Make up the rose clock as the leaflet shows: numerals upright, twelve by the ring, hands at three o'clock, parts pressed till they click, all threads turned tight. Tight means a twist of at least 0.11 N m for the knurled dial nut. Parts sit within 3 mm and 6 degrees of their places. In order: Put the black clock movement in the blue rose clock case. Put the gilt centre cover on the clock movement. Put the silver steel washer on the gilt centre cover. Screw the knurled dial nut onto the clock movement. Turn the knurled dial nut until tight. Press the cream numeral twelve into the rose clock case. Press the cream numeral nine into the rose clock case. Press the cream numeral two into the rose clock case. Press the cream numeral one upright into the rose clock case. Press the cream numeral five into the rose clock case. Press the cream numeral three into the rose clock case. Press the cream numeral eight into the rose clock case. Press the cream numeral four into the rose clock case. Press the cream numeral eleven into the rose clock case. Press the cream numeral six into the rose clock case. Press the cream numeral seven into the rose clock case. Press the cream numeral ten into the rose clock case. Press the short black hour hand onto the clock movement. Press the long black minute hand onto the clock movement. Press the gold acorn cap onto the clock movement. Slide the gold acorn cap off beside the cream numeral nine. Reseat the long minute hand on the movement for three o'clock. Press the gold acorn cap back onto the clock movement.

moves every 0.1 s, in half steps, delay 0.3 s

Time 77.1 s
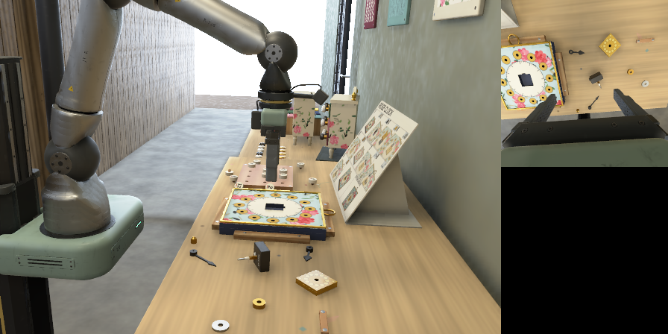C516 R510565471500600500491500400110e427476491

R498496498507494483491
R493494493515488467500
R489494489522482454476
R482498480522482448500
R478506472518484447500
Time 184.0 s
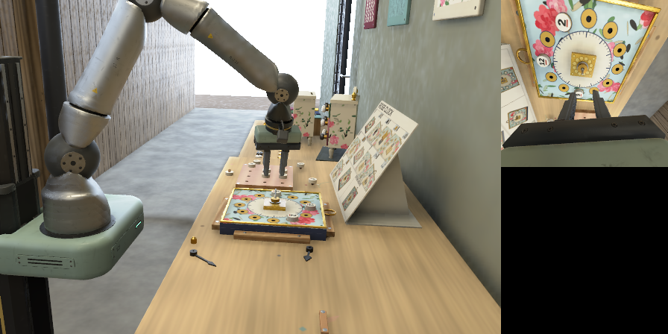C516 R513585538496596529401500486031e439481509

R457502611532500505500
R456506613532500505500e510508519
R458510613532500505500
R457516611532500505497
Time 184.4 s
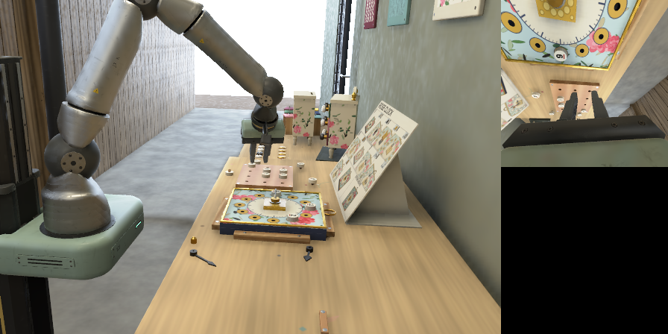C516 R503583562493586551401500486026e437480510

R459522609532500505500
R459528609532500505500
R459536607532500505500
R464548595528500502500
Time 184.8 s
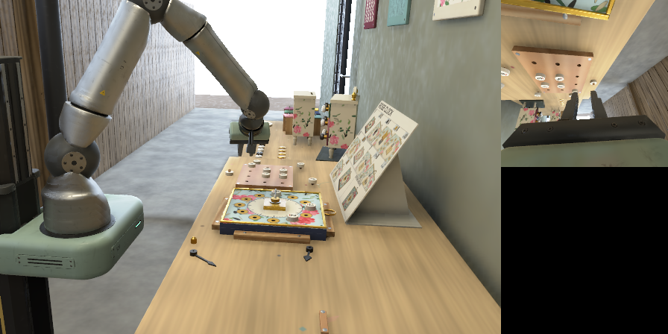C516 R494585587490571569401500486023e441483514

R469562580524500502500e558558545
R479560554516500501497
R490548527508500501497
R495530510
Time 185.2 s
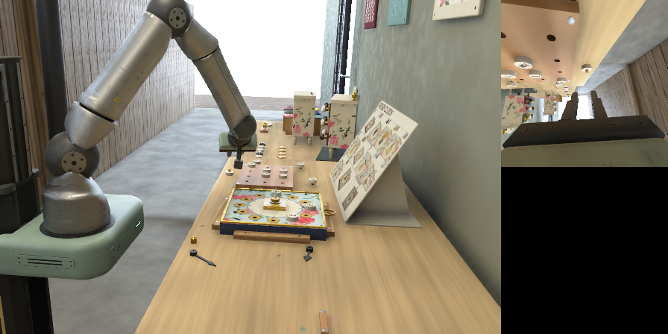C516 R485593610488554583401500486023e452491521

R500514502
hold
hold
hold
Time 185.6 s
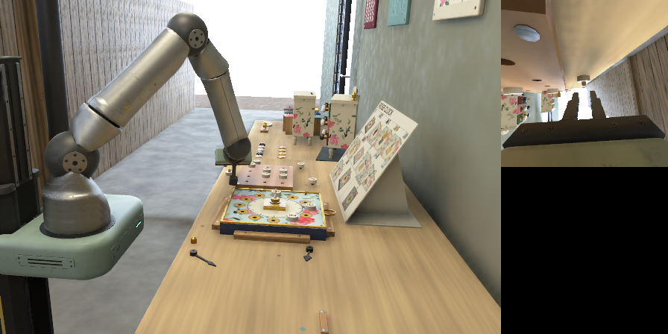C516 R482603618487547587401500485020e460500527

hold
R500508504500502500500
R499516506
R499518508
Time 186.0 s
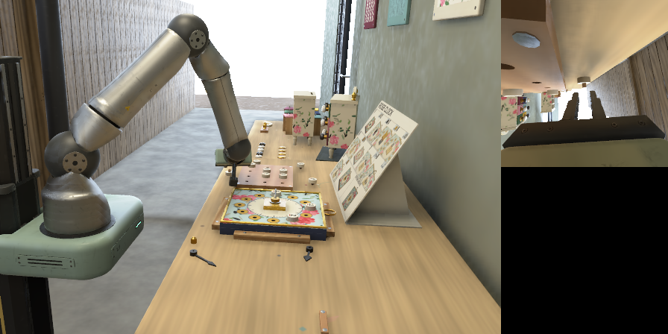C516 R482604618487547587401500486020e460500527

R499514508
R499508506
hold
hold
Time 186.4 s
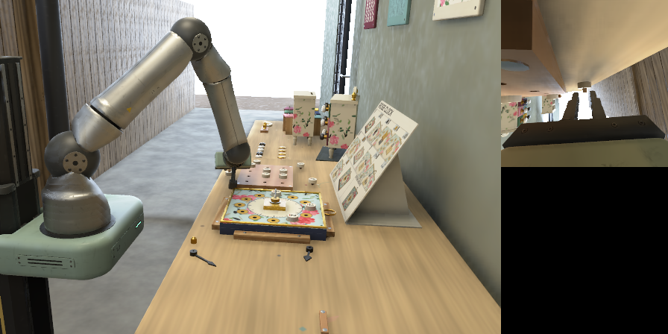C516 R482607619488547587401500486020e461502528

R500500500500500500480
hold
hold
hold
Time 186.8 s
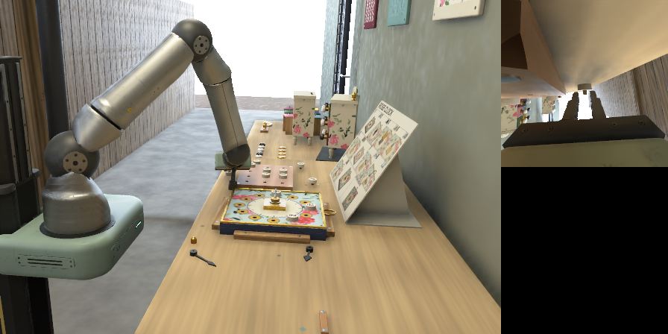C516 R482607620488547587401500486015e462503529

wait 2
R502488496498500500500
R511474491492500501500
R534462475474500502500
R560460457456502502500e444454499
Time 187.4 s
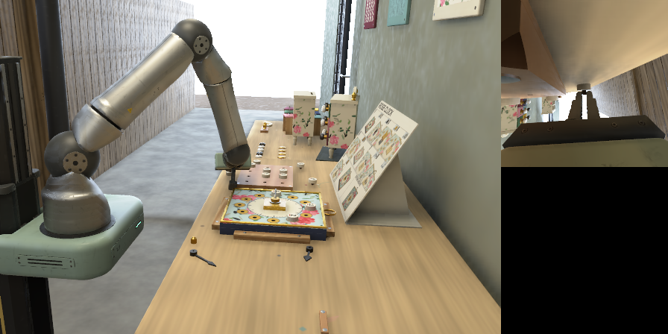C516 R482607620488547587401500486007e462503529

R577468446444504501500e438464527
R585478441436504503500e450488548
R594488436430506502500
R598494432426508500500
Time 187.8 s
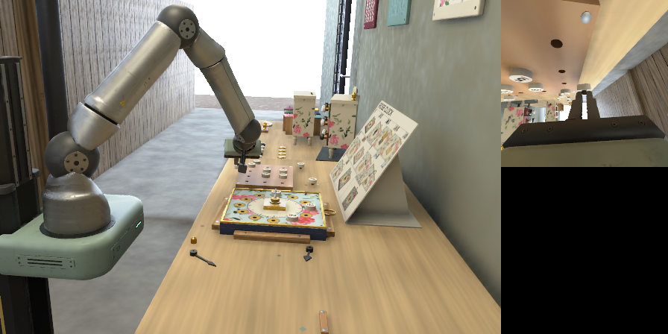C516 R491599613488566574401495488007e454495527

R598500430424508498500
R598506430424508496500
R598514430424508496500
R596520432426508494500
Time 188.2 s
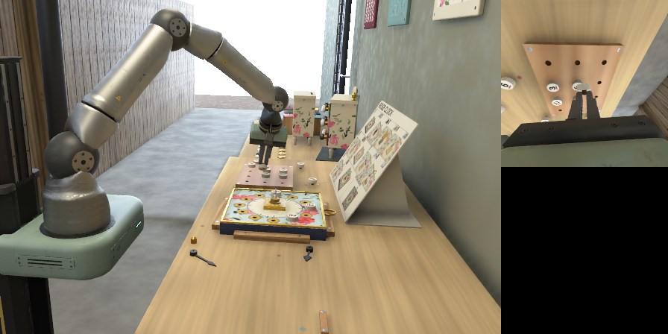C516 R512596598489594532401490496007e448497539

R588530437432508494500
R575540444440506495500
R549544462458504496500
R524540480478502498500
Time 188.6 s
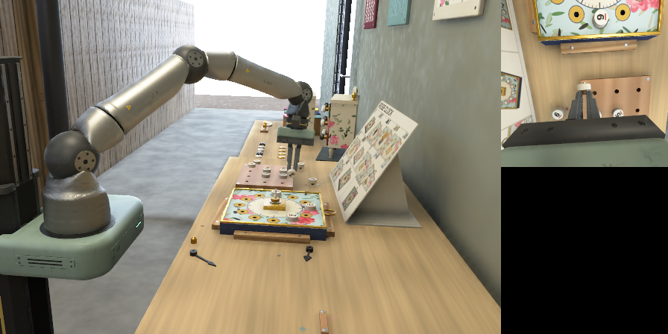C516 R533599583494597478400495507007e457518554

R507524493492500499500
hold
hold
hold
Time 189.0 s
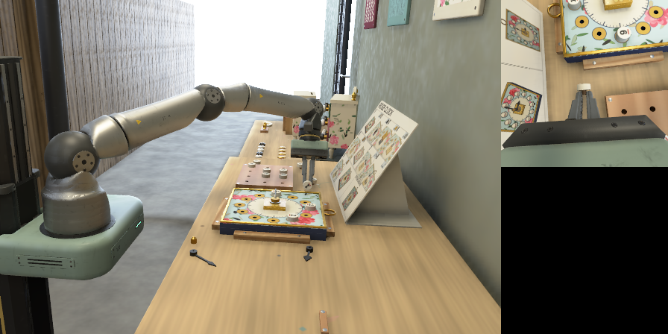C516 R543606576495588453401500511007e468543558

R500508500
R500516500
R500518500
R500516500
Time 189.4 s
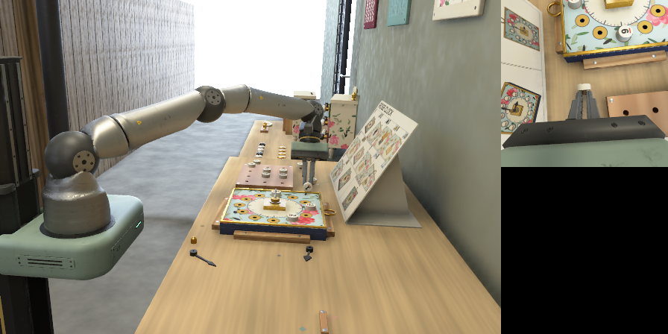C516 R543607576495588453401500511007e468544558

hold
R500504500500500500511
hold
hold
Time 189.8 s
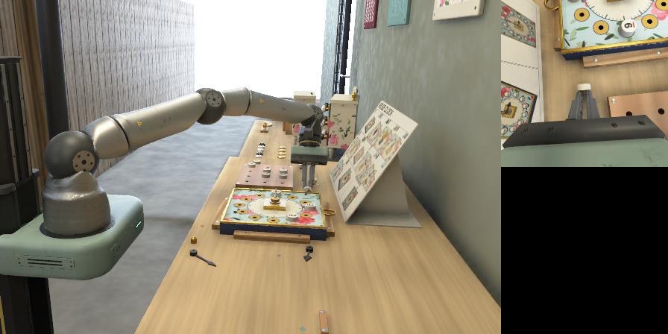C516 R543610576495588453401500511007e468546558

hold
R500498502
R500488504
R501476506500500500520
R502468504
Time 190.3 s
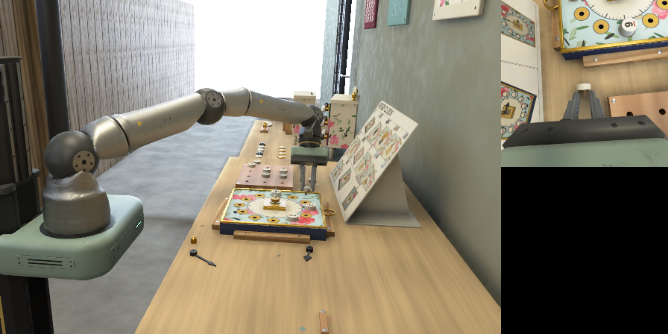C516 R543611576495588453401500511018e468546558

R500470502
R500480500
R500494500
hold
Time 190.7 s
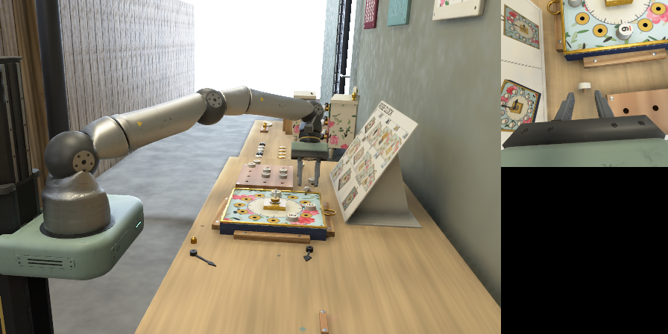C516 R543606577495588453401500511038e469546558

hold
hold
R500498500504492504500
R500496498507480511500
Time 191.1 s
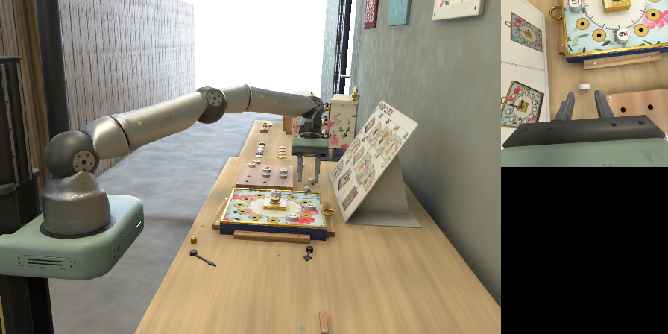C516 R543604577495588453401500511038e469545557

R500496496513462517500
R501496494520446522500
R499494494524432526500
R499496492526426526500
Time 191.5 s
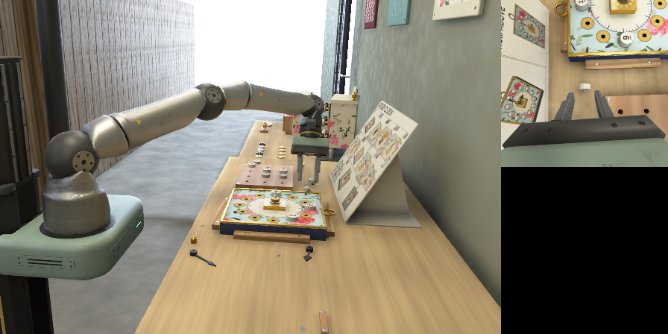C516 R543603577495590456400494500038e468543557

R499500492526424522500
R499498492525422518500
R499498494525420516500
R499498494525420512500
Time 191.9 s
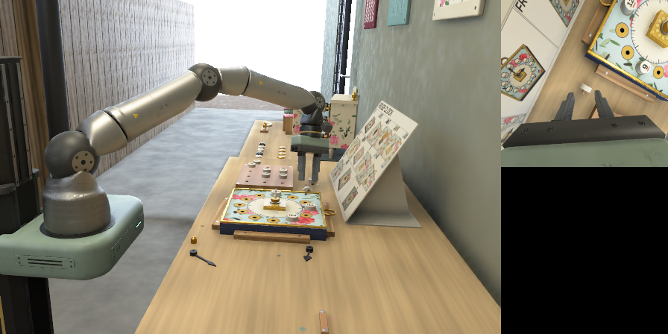C516 R543603575496596471416482449038e466529553

R501498492525420508500
R499500492524420506500
R501500492522420502500
R499500494522418498500
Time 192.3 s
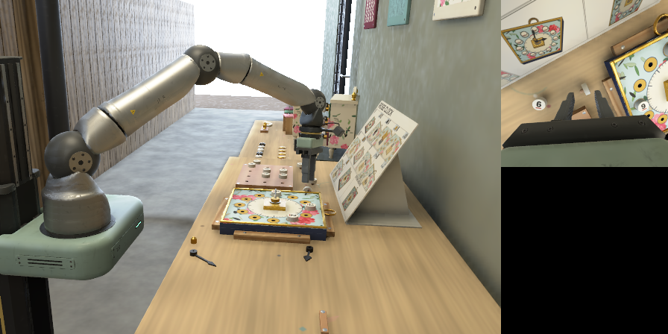C516 R542602574499599489463489408038e466518544

R499500492525418494500e506472448
R499502492523420492500
R499502492521420488500
R501500494521420484500
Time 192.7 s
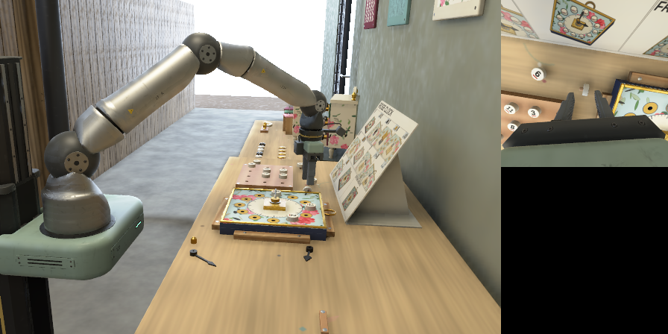C516 R542602572500600506524506403038e467510532

R501500492522420480500
R499502492522422478500
R499504492520428476500
R499504494518436475500
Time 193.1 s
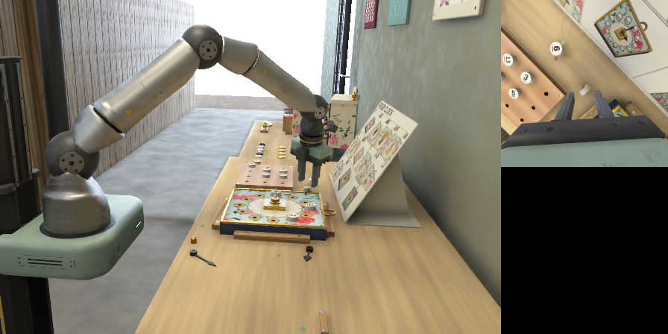C516 R542603571502597523576514436038e469506520

R498504496514454481500
R500506498507472489500
R500504500502486494500
hold
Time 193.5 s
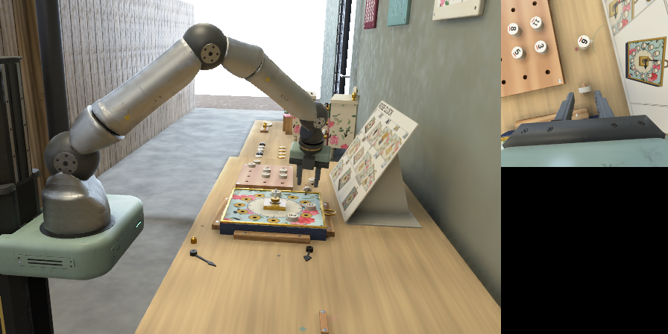C516 R541603569503592538599503483038e472506506

hold
hold
hold
R500504500492500501500
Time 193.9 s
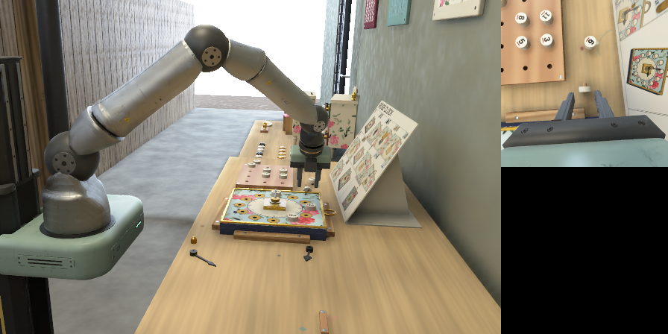C516 R541604569503591540600500492038e473506502

R502508500480500502500
R502512502468500503500
R500516502464500503500
R500520502472500502500
R502522500484500501500
